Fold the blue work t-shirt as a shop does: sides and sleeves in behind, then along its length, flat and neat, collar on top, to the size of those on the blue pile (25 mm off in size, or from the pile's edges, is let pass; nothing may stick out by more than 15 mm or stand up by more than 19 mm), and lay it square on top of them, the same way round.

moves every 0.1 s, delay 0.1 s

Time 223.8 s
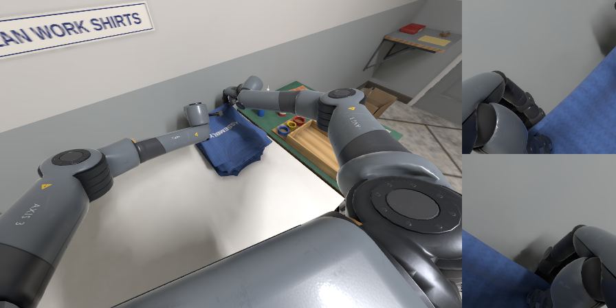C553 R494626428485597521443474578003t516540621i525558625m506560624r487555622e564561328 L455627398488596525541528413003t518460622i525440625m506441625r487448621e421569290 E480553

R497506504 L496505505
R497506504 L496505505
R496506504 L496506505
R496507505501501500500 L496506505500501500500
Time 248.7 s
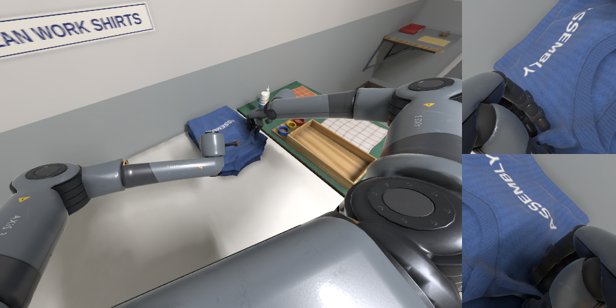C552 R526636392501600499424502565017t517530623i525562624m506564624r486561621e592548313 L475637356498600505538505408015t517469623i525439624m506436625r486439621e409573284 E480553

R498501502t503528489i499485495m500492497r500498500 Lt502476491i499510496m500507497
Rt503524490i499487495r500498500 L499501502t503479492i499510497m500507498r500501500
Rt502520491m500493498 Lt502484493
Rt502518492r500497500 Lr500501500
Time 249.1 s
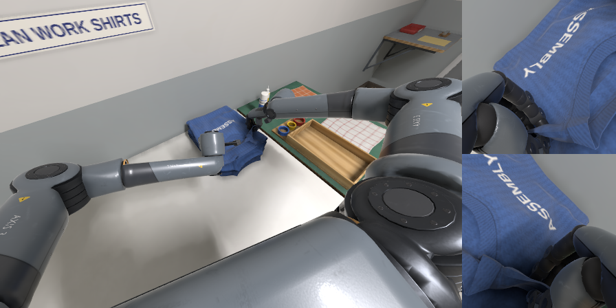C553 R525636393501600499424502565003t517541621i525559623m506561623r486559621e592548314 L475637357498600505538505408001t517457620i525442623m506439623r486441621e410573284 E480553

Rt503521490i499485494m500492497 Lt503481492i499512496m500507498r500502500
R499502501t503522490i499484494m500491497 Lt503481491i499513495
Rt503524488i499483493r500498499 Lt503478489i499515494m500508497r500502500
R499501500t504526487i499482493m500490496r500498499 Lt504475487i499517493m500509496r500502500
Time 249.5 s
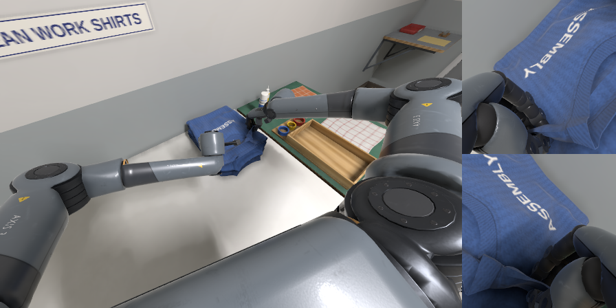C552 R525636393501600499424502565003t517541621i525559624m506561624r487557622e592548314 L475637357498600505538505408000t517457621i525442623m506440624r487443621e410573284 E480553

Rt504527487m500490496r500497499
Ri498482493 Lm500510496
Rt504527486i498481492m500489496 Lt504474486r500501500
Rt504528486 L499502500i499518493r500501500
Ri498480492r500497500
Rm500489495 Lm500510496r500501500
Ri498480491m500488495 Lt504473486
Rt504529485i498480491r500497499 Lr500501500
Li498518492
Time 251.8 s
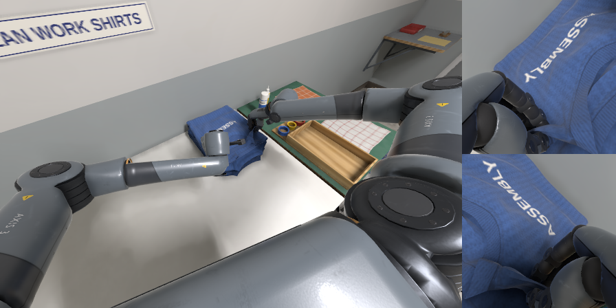C553 R526633388501600500425501567002t517541622i524558625m506559625r487553621e595546310 L479635355498600505540505408000t516456621i525442624m506442624r487447621e412572285 E480553

R501500492 L506500496
R501500494 L505500497
R500500495500501500500 L505500498
R500500497
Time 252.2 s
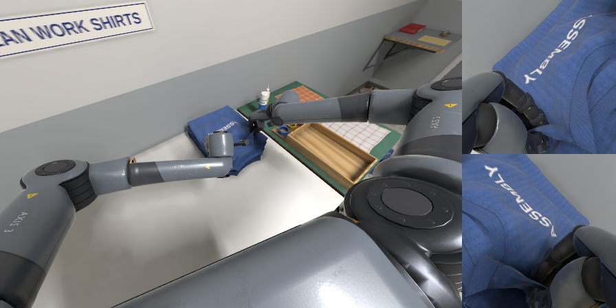C553 R527633385500600500426500567002t517541622i524558625m506559625r487553621e597545308 L481634353498600505541505409000t516456621i525442624m506442624r487447621e413573286 E480553

L501500499
hold
L500500500500499500500
L500500500
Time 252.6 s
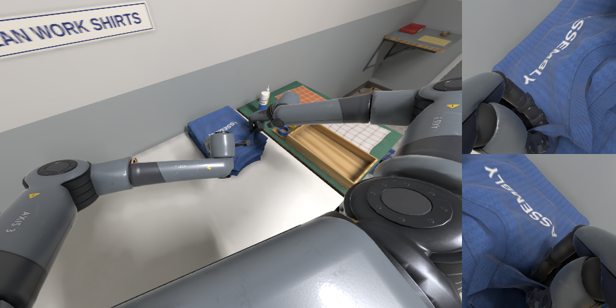C553 R527633384500600500427500568002t517541622i524558625m506559625r487553621e598545308 L482634353498600505541505409000t516456621i525442624m506442624r487447621e414573286 E480553

L500500500500500500500
L500500499
R500500498 L501500498
R501500496 L503500498
R501500495 L504500498
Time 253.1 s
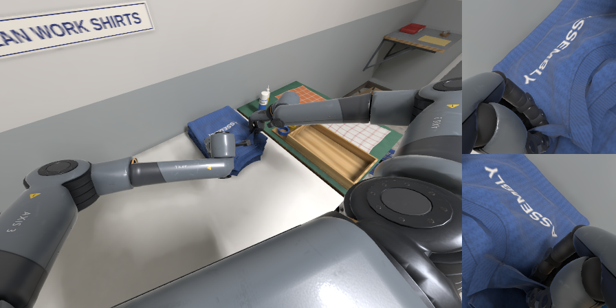C553 R527633384500600500427500568002t517541622i524558625m506559625r487553621e598545308 L482634353498600505541505409000t516456621i525442624m506442624r487447621e414573286 E480553

R501500495 L505500497500499500500
R502500494501501500500 L505500497
R502499493 L506500497
R502499492 L507500496
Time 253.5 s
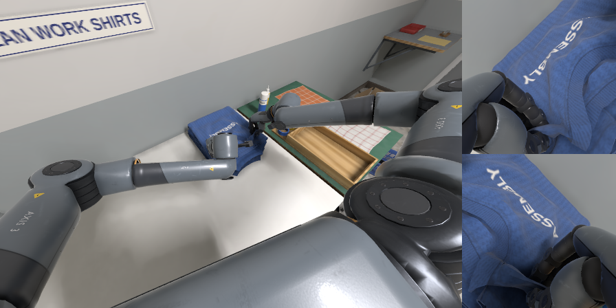C553 R527633382500600500427500568002t517541622i524558625m506559625r487553621e599544306 L484634352498600505542505409000t516456621i525442624m506442624r487447621e415574286 E480553

R501500493500501501500 L507500495500499500500
R501501493 L506500496
R502500492 L506500496
R502500492 L507500496
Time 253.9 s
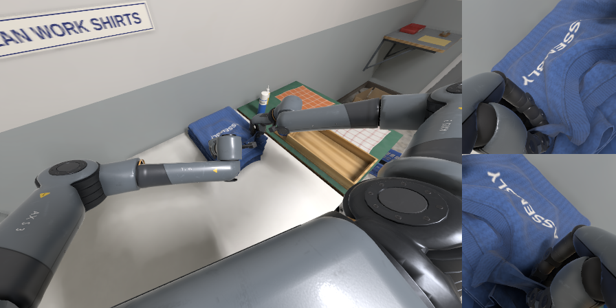C553 R528633379499600501428499569002t517541622i524558625m506559625r487553621e601544304 L487634350498600505543505410000t516456621i525442624m506442624r487447621e417574287 E480553

R501500492500501500500 L507500496500499500500
R502500493 L506500496
R502500493 L506500496
R501500494 L506500497
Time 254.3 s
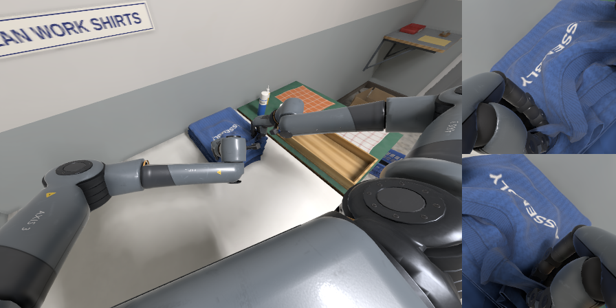C553 R529633376499600501429499570002t517541622i524558625m506559625r487553621e602543302 L490634348498600505544505410000t516456621i525442624m506442624r487447621e419575287 E480553

R501500495 L505500497
R501500495500501500500i498478490 L503500498
R501500496 L503500498500499500500
hold
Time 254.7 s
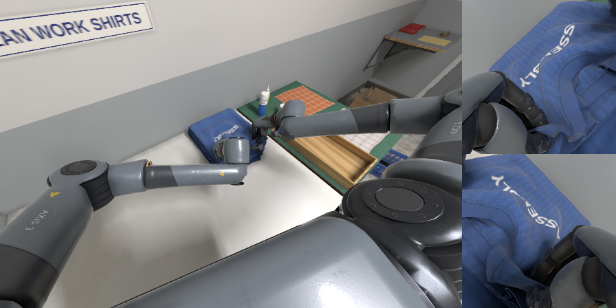C553 R529633374499600501429499570002t517541622i524558625m506559625r487553621e603543300 L492634347498600505544505410000t516456621i525442624m506442624r487447621e421576287 E480553

hold
hold
hold
R500500499t504527487i498481492m500489495r500499500 L500500499499500499500t504477488i499518493m500509496e500497501
R501500499499500499500t501513495i499490496m500494498r500503500 L501501499498500499500t502491496i499509497m500504498r500496500
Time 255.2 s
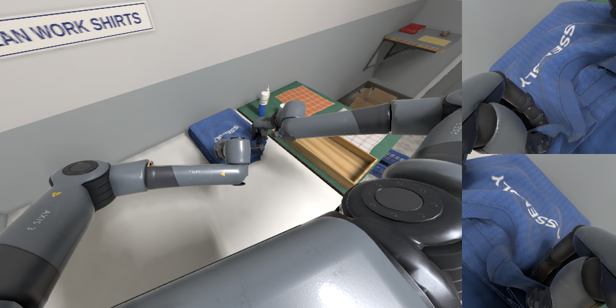C553 R529633373499600501429499570002t517541622i524558625m506559625r487553621e604543300 L492634347498600505544505411000t516456621i525442624m506442624r487447621e421576287 E480553

R501501498498500498500t500496500i500501499m500502499r499508500 L501501498497500499500t501508502i500499500m500498500r499492500
R502501497498500498500t499494502i500502500m500501500r499506499 L502502497496500498500t500510502i500498500r499493500
R503501497498500498500t499487501i501508499m500506499r499509499 L502501496497500498500t500517502i501492500m500492500r499491500
R503500497498500498500t499491501i500505500m500503500r500504500 L501501496497500498500t500509501i500496500m500497500r500497500
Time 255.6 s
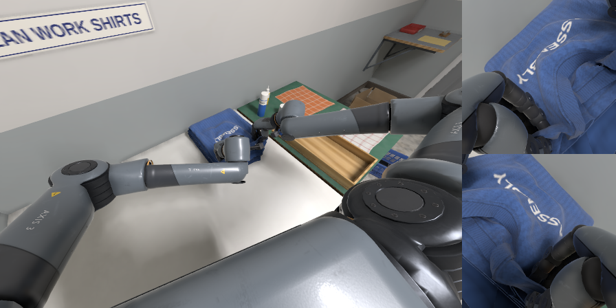C553 R530634372502600499429502570008t517536623i525560625m506561625r486559621e603543301 L493635346500600500545500411006t517463623i525440624m506440624r486440621e421576287 E480553

R503500497498500498500t500490500i501507500m500507500r499508500 L501501496497500499500t500509501i501491500m500492500r499494500
R503500497498500498500t500498500i500502500m500502500r500503500 L501501497497500499500t500502500r500497500
R502500497498500498500t501495500i501506500m500506500r499507500 L501500497497500498500t500507500i501489500m500489500r499492500
R502499497498500498500t500499500i500502500m500502500r500503500 L501499496497500498500t500502500i501494500m500494500r500497500
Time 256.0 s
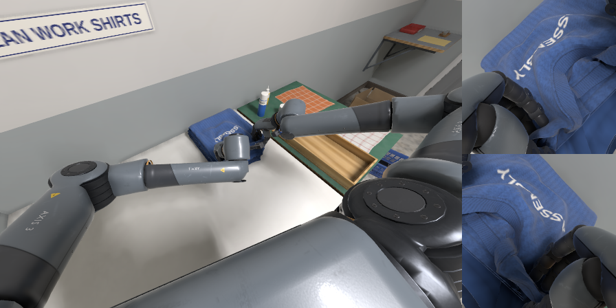C553 R531634371504600496429506570024t516527624i525566624m506567625r486566621e603542301 L493635344502600496544496411024t517473623i525432624m506432624r486434621e421576287 E480553

R502499497498500498500t500493500i501507500m500507500r499507500 L501499496497500499500t500507500i501490500m500490500r499493500
R502499497498500498500t500498500i500502500m500502500r500502500 L502500497497500499500t500504500i501494500m500494500r500496500
R503499498498500498500t500493500i501506500m500507500r499507500 L502500497497500498500t500509500i501490499m500490500r499491500
R503498498t500491500i501508500m500508500r499508500 L501498497497500498500t500508500i501490499r499492500
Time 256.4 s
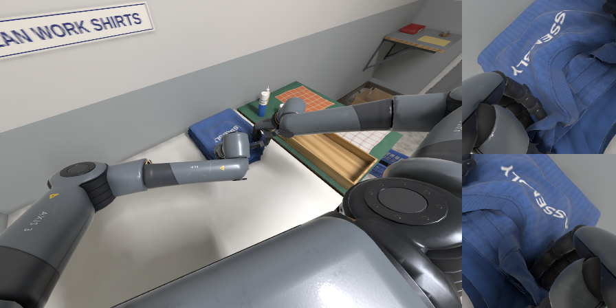C553 R532633370507599493429510570033t517522624i526572624m506572625r485572621e603541301 L494635343504600492544491411040t517479623i526422624m506422624r485427621e420576287 E480553

R502495498500500500500 L501495497499500500500t500507500m500494500
R502492497502500502500t500495500 L502492497502500502500m500498500
R505488497 L503488495m500503500
R507485497 L502485493i500504501m500504500
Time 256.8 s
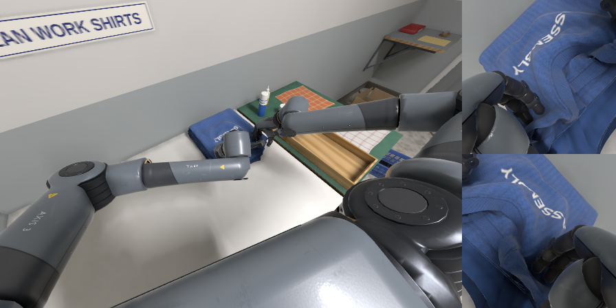C553 R533631368506600494429509570049t517514624i527580624m506580625r484580621e604540299 L495632341504600492544491411055t517486623i527413623m506415624r484420621e420576287 E480553

R508481498 L499482492i499506501m500504500e494492501
R508480499 L497480491i499506501e493491501
R509481500 L496480490
R510483501 L496483491500500500500
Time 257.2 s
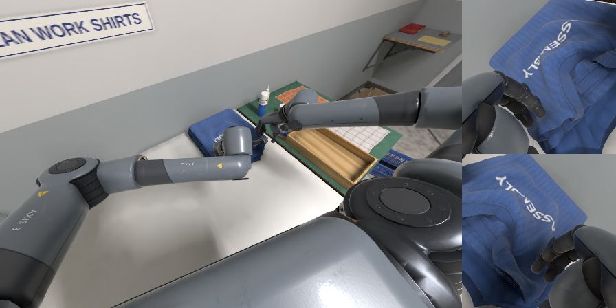C553 R537623368506600494429508570050t517514624i527580624m506580625r484580621e606535294 L494624338504600492544491411051t517487623i527419624m506420624r484420621e418573287 E480553

R506490500 L498490495
R502496500
hold
R500500501
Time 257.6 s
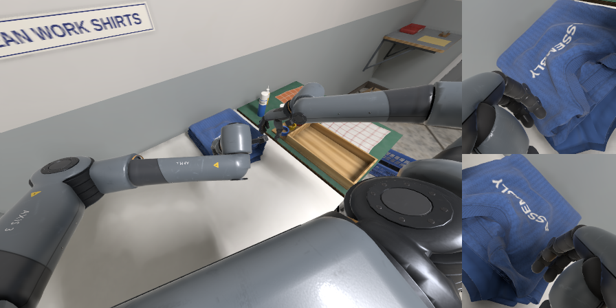C553 R539619368506600494429508570050t517514624i527580624m506580625r484580621e607533292 L494621336504600492544491411050t517487623i527420625m506420624r484420621e417572287 E480553

R499500500 L499500499
R495500500 L499500499500501500500
R491500500501500501500 L498500499501502500500
R489501500 L497500499501503500500
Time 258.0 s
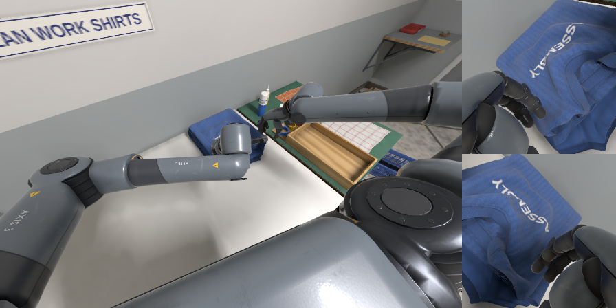C552 R538619368506600494429508570050t517514624i527580624m506580625r484580621e607533292 L493621336504600492543491410050t517487623i527420625m506420624r484420621e416572287 E480553

R487502500502500502500 L497500498501503501500
R486502500502500502500 L497500498501503501500
R485503499502500502500t500501500i500499500m500499500 L497499498501504500500
R485504499502500502500 L496499498501504500500
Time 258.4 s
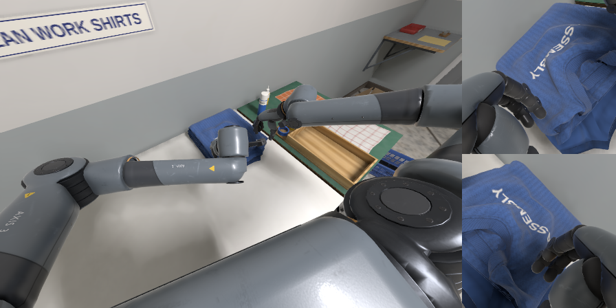C553 R532620368503600497429505570050t517514624i527580624m506580625r484580621e606535294 L492621335503600494539493408050t517487623i527420625m506420624r484420621e414572286 E480553

R485505499502500502500r500499500 L495500498501504500500
R485506499502500502500 L496500498501505500500
R486507498502500503500t500501500e497504506 L496499498502505501500
R488508498503500503500i500499500 L496499498502505501500
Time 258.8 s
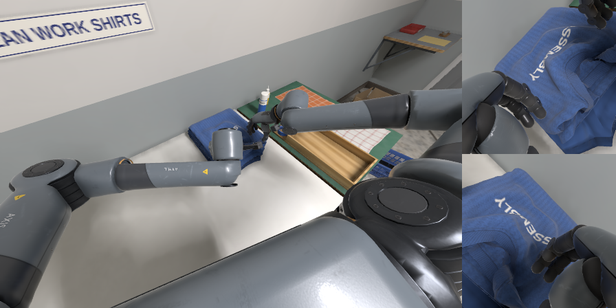C553 R526623368500600499429501570048t517515624i526579624m506579625r485579621e605537297 L490621334502600495533495406050t517487623i527420625m506420624r484420621e411571285 E480553

R488508498503500503500 L495500498501505501500
R489510497502500502500 L495500498501504500500
R490511498502500502500 L496499498501504500500
R492512498 L496499498501504500500
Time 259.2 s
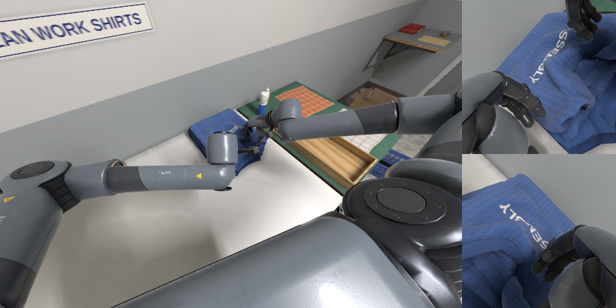C553 R521627367497600503429496570047t517515624i526578625m506579625r485579621e604540299 L488620334501600498526497404050t517487623i527420625m506420624r484420621e408571284 E480553

R495513499501500501500 L497500498501504500500
R497512499 L497500498501504500500
R500512499 L497499499501503501500
R500510500 L497500499501503501500
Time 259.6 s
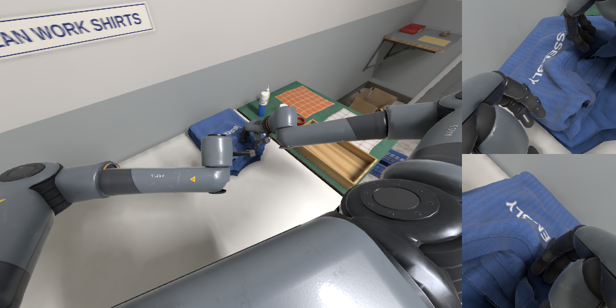C553 R518632367496600504429494570047t517515624i526578625m506579625r485579621e603545301 L487620333500600499520499402050t517487623i527420625m506420624r484420621e405570282 E480553

R500509500 L498500499
R500505500 L499500499500501500500
hold
hold
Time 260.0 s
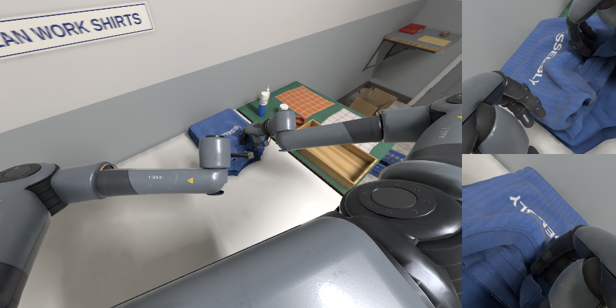C553 R519635367496600504429494570047t517515624i526578624m506579625r485579621e603547301 L486620333500600500518500402050t517487623i527420625m506420624r484420621e403570282 E480553

Rt500502500i500498500m500498500r500498500
Rt500506500i500497500r501494500
Rt501513498i500493499m500496499
Rt501516497i499491499m500495499r500495500
Rm500495499r500496500
Rt500506499m500496500r500495500
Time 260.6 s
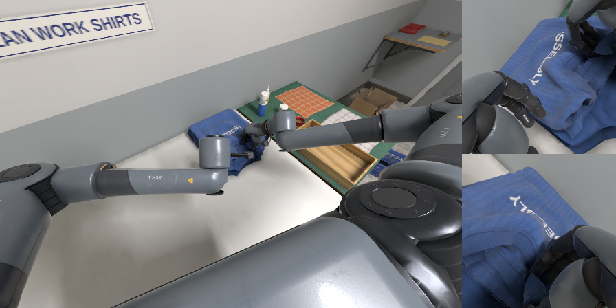C553 R519635367496600504429494570031t517526622i526572624m506575624r485573621e603547301 L486620333500600500518500402050t517487623i527420625m506420624r484420621e403570281 E480553

Rt500500501i500498500m500496500r500495500
Rt500497501r500496500
Rt500499501i500499500m500497500r500497500
Rr500497500
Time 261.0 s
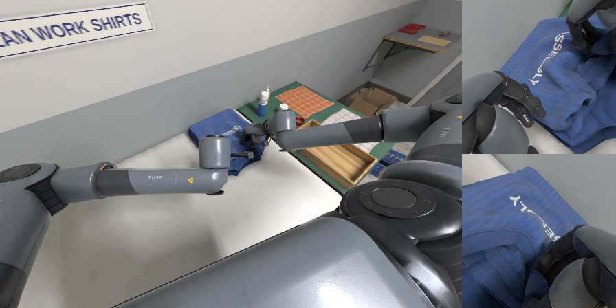C553 R519635367496600504429494570022t518531622i525568624m506571624r486568621e603547301 L486620333500600500518500402050t517487623i527420625m506420624r484420621e403570282 E480553

Ri500499500m500498500
Rt500506499i500496500m500497500r500498500
Rt500508498i500494499m500496499r500498500
Rt501514496i499491498m500494499r500498500
Rt501515495i499491497m500493498r500498500
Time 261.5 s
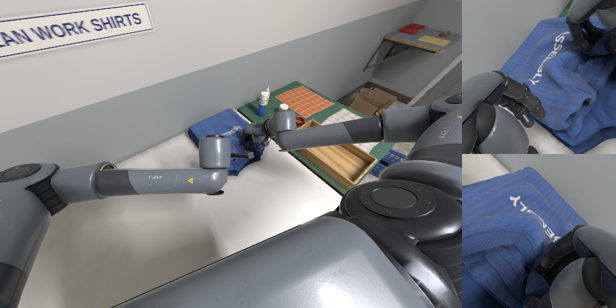C553 R519635367496600504429494570016t517534622i525564624m506568624r486565621e603547301 L486620333500600500518500402050t517487623i527420625m506420624r484420621e403570282 E480553

Rt501513496i499492498m500494499r500497500
Rt501511496i499492498m500494499r500497500
Rt502511496i499491498r500497500
Rt502515493i499488496m500493498r500497500
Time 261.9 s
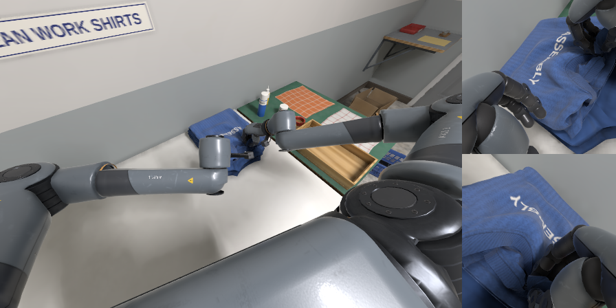C553 R519635367496600504429494570003t517542620i525560623m506563623r486562621e603547301 L486620333500600500518500402050t517487623i527420625m506420624r484420621e403570282 E480553

Rt503520491i499486495m500492497r500497500
Rt503521490i499485495m500491497
Rt504522489i499484494m500491497r500498500
Rt504523489i499483494m500490497r500498500
Rt504523488i499482493r500497500
